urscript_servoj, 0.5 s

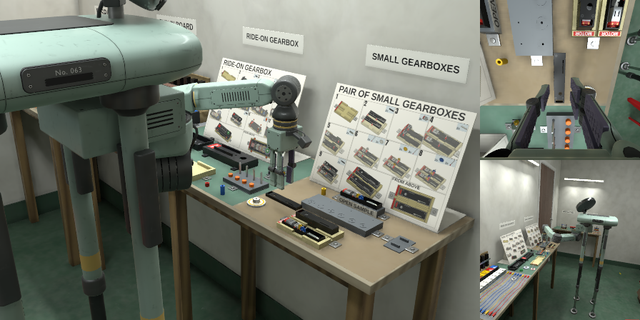R joints -67 94 79 121 81 97 35, 629 47 70, 0 0 -100, -100 0 0, 36. Torso joints 615. Base. Camera -261 -836 628, 59 71 -37, 77 -64 -1
servoj([-1.1774, 1.6362, 1.3780, 2.1149, 1.4092, 1.7009, 0.6122])
rq_move(179)
set_torso([0.615])
set_base([0.000, 0.000, 0.0000])

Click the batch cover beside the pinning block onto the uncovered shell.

servoj([-1.1799, 1.5976, 1.4494, 2.1345, 1.4807, 1.6586, 0.6154])
set_base([0.000, 0.000, 0.0005])
